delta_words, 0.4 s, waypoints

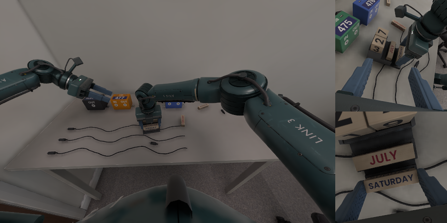R -87 433 387, -2 99 12, 98 0 18, 77. L -260 270 411, 80 58 15, 27 -12 -96, 57. Base. Camera 477, 0 66 75, 100 0 0

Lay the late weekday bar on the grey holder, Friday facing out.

R right 1 down 8 near 4 tipaway 0 close 12 L right 0 B500500500
